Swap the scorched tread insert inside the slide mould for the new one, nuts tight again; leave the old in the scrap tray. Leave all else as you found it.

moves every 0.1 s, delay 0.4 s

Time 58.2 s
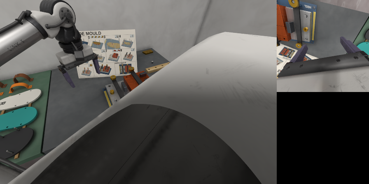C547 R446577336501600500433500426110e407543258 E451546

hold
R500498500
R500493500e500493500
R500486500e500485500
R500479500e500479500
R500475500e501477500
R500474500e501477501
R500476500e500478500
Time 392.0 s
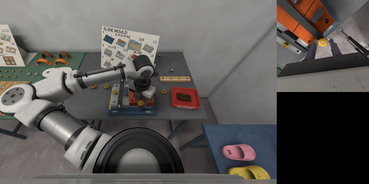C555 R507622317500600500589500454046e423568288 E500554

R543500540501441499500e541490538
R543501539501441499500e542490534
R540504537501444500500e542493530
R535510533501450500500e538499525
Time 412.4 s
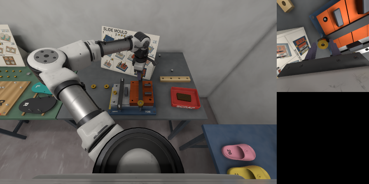C555 R505628364500600500492500400043e438553305 E500554

R500500500500501500468
hold
hold
R500500500500523500500
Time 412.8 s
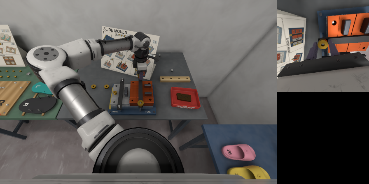C555 R505628364500600500514500401031e439553305 E500554

R500500500500547500500e498507500
R500500500500558500500
R500500500500559500500e498507500
R500500500499559501500
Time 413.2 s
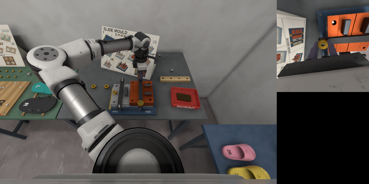C555 R505628364500600500511500401031e438554305 E500554

R500500500500559501500
R500500501500559501500e499508501
R500500501499559501500
R500500501500559501500e500504501
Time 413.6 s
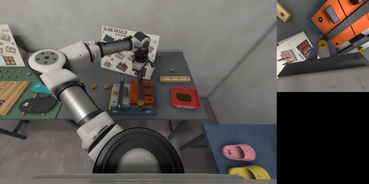C555 R505627364500600500434500424031e437557305 E500554

R501500501500559501500
R501500501500559501500
R501500501500559501500e501505502
R501500501500559501500
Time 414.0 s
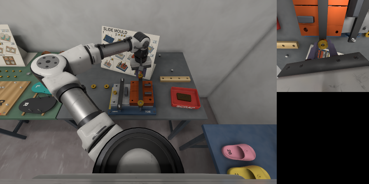C555 R505627364501600500400501499031e436561305 E500554

R501500501500559501500e500504501
R501500501500559501500
R501500500500559501500e501502501
R501500500500559501500
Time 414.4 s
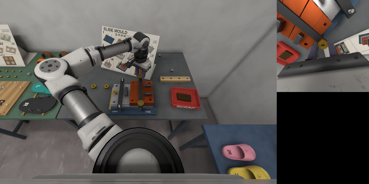C555 R505628364501600500433501574031e436564305 E500554

R501500500500559501500e501502501
R501500500500559500500
R501500500500559500500e500504501
R501500500500559500500
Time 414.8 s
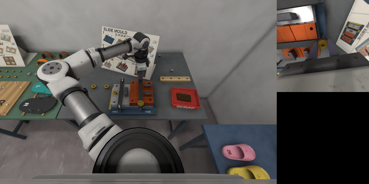C555 R505627364500600499511501599031e436566305 E500554

R501500500500559500500e500501500
R501500500500559501500
R501500500500559501500e501502501
R501500500500559501500
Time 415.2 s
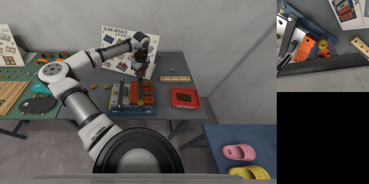C555 R505628364500600500582500558031e436568305 E500554

R501500500500555501512e501501501
R500500500500535501500
R500500500500514501500
hold
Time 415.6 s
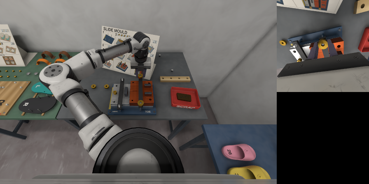C555 R505628364500600500597500477031e436569305 E500554

hold
hold
R500500500500496500500
R500500500500477500500
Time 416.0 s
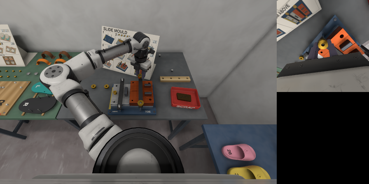C555 R505628364501600500579499439040e436569305 E500554

R500500500500455500500e500498500
R500500500500443500500
R500500500501441500500e499496499
R500501500501441500500e500494499
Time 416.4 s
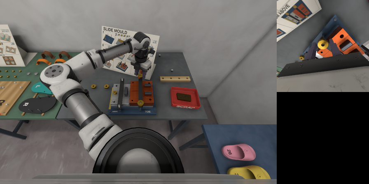C555 R505628364500600500583500444043e436569306 E500554

R500500500501441500500
R500500500500441499500e501495500
R500499500500442499500
R500500500500442500500
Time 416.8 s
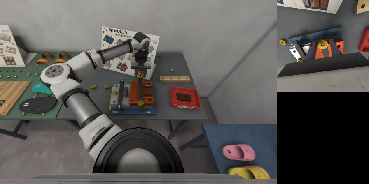C555 R505628364500600500598500520043e436568305 E500554

R500500500500441500500e500497500
R500500500501441500500e500492499
R500500499501441500500
R500500500500441499500e500494499
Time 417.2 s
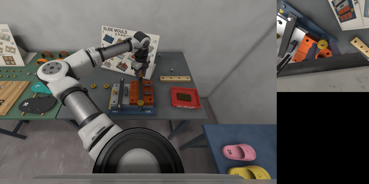C555 R505627364500600500551500586043e436566305 E500554

R500499501500441499500
R500500500500441500500
R500501499500441500500e501494500
R500500500500441500500
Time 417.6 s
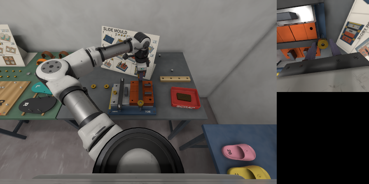C555 R505628364500600500469500595043e436564305 E500554

R500499500501441500500e501491499
R501500500501442499500
R500500500500442499500e501492499
R500500500500441499500
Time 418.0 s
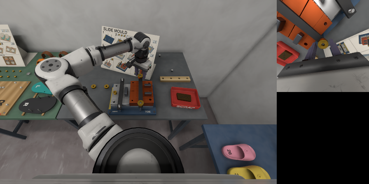C555 R505628364500600500408500539043e437562305 E500554

R500500500500441500500e502491500
R500500500500441500500
R500500500500441500500e502489499
R500500500501441500500
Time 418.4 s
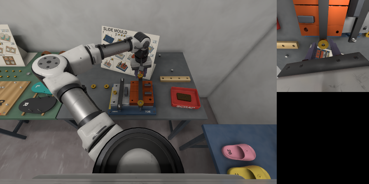C555 R505628364500600500409500458043e437558305 E500554

R500499500501445500460e502490499
R500499500500465499460
R500500500500486499460
hold
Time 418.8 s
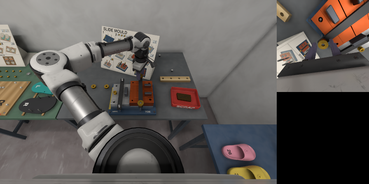C555 R505628364500600500472500404043e438555305 E500554

hold
R500500500500501500469
hold
hold
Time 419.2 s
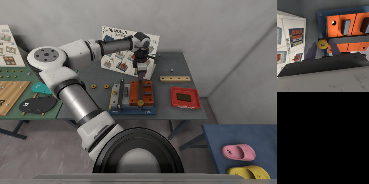C555 R506628364500600500514500401039e438554305 E500554

R500500500500523501500e499503500
R500501500500547501500e499506501
R500501500500558501500
R500501500500559501500e499508501
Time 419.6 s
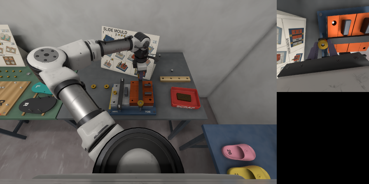C555 R506628364500600500513500401031e438554305 E500554

R500501501500559501500
R500501501500559501500e499507501
R500501501500559501500
R500501501500559501500e501505502
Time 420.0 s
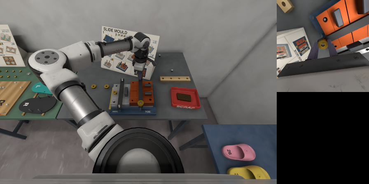C555 R505628364500600500452500412031e437557305 E500554

R500501501500559501500
R500501501500559501500
R501501501500559502500e501504502
R501501501500559502500
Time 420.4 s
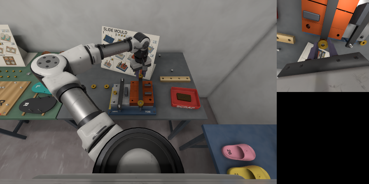C555 R505628364501600500402501478031e437561305 E500554

R501501501500559501500e501504502
R501501501500559501500
R501501501500559501500e500505501
R502501501500559500500e501502501
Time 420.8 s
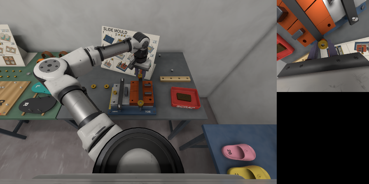C555 R505628364501600499419501558031e436563305 E500554

R502501500500559500500
R502501500500559500500
R502501500500559500500e501503501
R502501500500559501500
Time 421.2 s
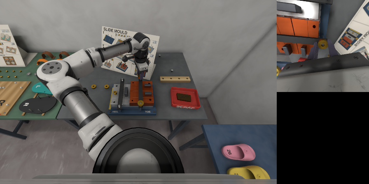C555 R505628364500600499490501599031e436566305 E500554

R502501500500559501500
R501501500500559500500e500505501
R501501499499559500500
R501501499499559501500e501500501
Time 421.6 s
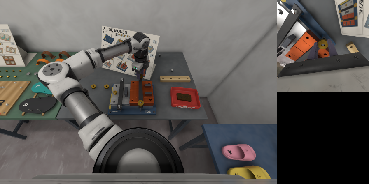C555 R505627364500600500567500574031e436566305 E500554

R501501499499559501500
R501501499499555501512e501501501
R501501499500536501500
hold
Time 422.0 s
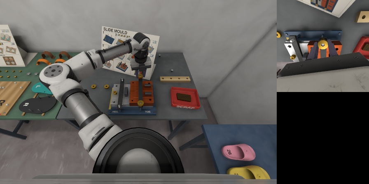C555 R505629364500600500600500499031e436569305 E500554

hold
R500500499500500501500
hold
R500500500500496500500
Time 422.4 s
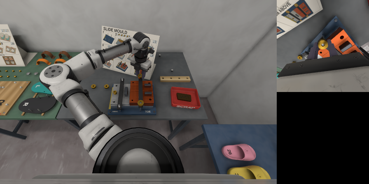C555 R505628364501600500580500440031e436569305 E500554

R500500501500475500500
R500500501500453500500e501498501
R500500500500442500500e500496500
R500500500500440499500e501494500
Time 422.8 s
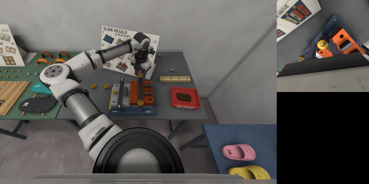C555 R505628364500600500580500440043e436569305 E500554

R500500500500439499500
R499500500501439500500e500498500
R500499500501439500500e500496500
R500500500500439500500e501493500
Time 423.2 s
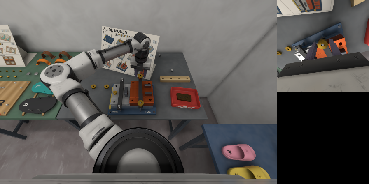C555 R505628364500600500600500500043e436568306 E500554

R500501500500440499500
R500500500500440500500e500496500
R500499500500439500500e500495500
R500500500500439500500e501492500
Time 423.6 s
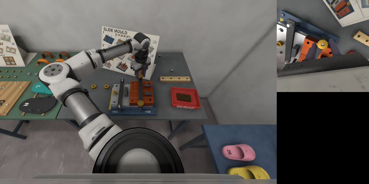C555 R505628364500600500564500577043e436567305 E500554

R500501500501439500500
R500500500501439500500e500494499
R500499500500439499500
R500500500500440499500e501494500
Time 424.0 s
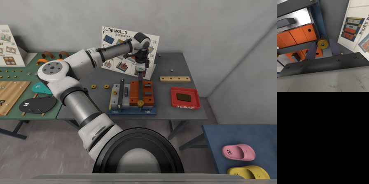C555 R505628364500600500482500598043e436565305 E500554

R500500500500440500500
R500500500500443500460e502491500
R500499500500463500460
R500500500500486500460
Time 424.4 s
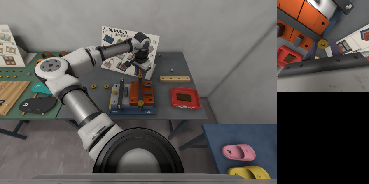C555 R505628364500600500419500558043e436563305 E500554

hold
R500500500500500500463
hold
hold
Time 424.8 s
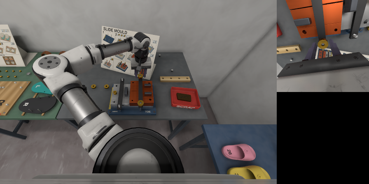C555 R505628364500600500401500487043e437560305 E500554

hold
R501500500500522500500
R501501500500545500500e499505500
R501501500500555500500
R501501500500556500500
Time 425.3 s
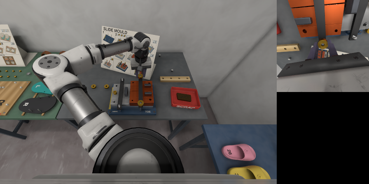C555 R505628364500600500401500487031e437560305 E500554

R501501500500556500500e499505500
R501501500499557500500
R501501500499557500500
R501501500500556501500e500506501
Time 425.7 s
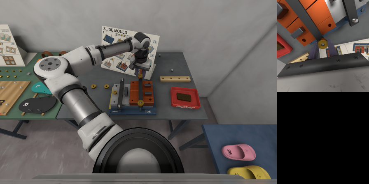C555 R505628364500600500415500553031e436563305 E500554

R501501500500556501500
R501501500500556501500e501501501
R501501500499556500500
R500501500499556501500e501502501
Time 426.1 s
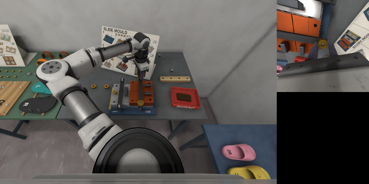C555 R505628364500600500479500598031e436565305 E500554

R501501500499557501500
R501501500499557501500e500505501
R501501500499556500500
R501501500499556501500e501501501
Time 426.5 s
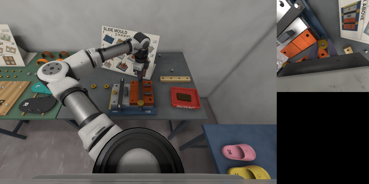C555 R505628364500600500555500583031e436566305 E500554

R501501500499557501500
R501501500499553501500e501500501
R501500500500535501500
hold
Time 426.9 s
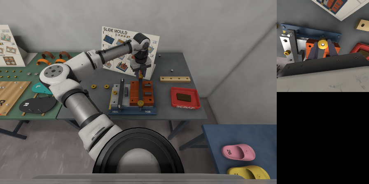C555 R505628364500600500598500518031e436569305 E500554

hold
hold
R501500500500502500514
hold
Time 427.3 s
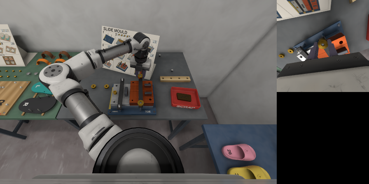C555 R505628364500600500595500470031e436569305 E500554

hold
hold
hold
hold
hold
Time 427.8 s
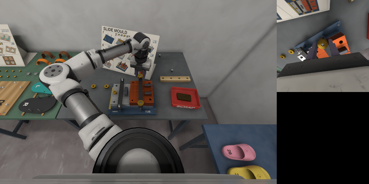C555 R506628364500600500595500468045e436569305 E500554

hold
R500489500
R499479500500499500503
R495474500500496500500
R490478500500490500500
R477491501500478500500e490492488
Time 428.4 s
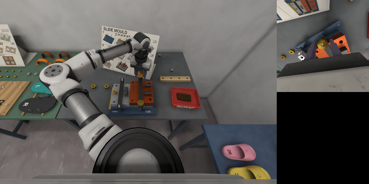C555 R506627364500600500595500468045e436568305 E500554

R465504501500467500500e484498482
R452512500500455500500e479501475
R444515500500447500500e478504472
R440516500500442500500e479505471
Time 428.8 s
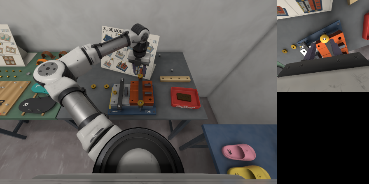C555 R503618364500600500597500478048e435565304 E500554

R439516501500441500500e482505473
R439517500500441500500e484505474
R439516500501442500500e486504475
R439516500501442500500e488504477
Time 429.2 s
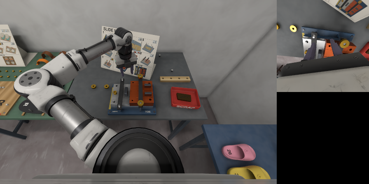C555 R479624365500600500585500553048e425566292 E500554

R439515500500442500500e491505482
R442515500500444500500
R446514500500447501500
R453513500500454501500e497505494
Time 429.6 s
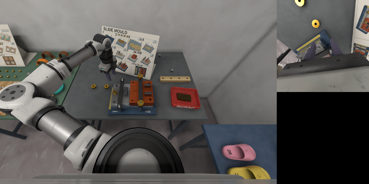C555 R454631366501600500517500599048e419567281 E500554

R462511500500463501500
R473512500501474501500
R483514500501484500500
R492514500500492500500
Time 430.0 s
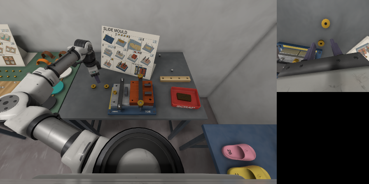C555 R431637366500600500444501583048e417571277 E500554

R497511500
R500508501
R500504501
hold
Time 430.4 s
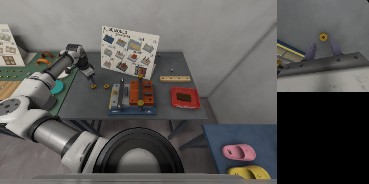C555 R423642366500600500424500565048e416574276 E500554

hold
R500507500500502500500
R500515501500504500500
R500521501500504500500e501508501
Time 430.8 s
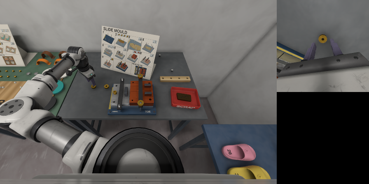C555 R423644366500600500424500565048e416575276 E500554

R500521501500503500500e501507501
R500516500
R500511500
R500505500
hold
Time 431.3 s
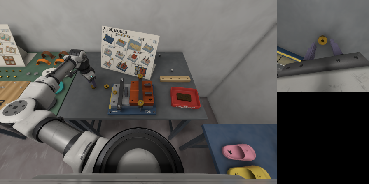C555 R423651366500600500427500568048e417578277 E500554

hold
R500500500500500500460
R500500500500500500460
R500500500500500500460
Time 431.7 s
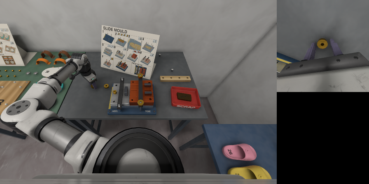C555 R423654367500600500427500568048e417579277 E500554

hold
R500500500500500500460
R500500500500500500469
hold
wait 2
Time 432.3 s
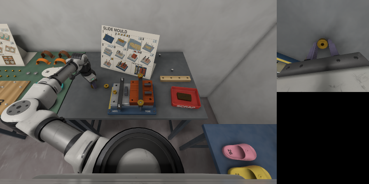C555 R423654367500600500427500568031e417579277 E500554

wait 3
R501489500500499500500
R502476500500497500500
R508461499500488500500
R516454499501477500500e499474497
R527459499500462500500e501474500
R535469500500449500500e503479504
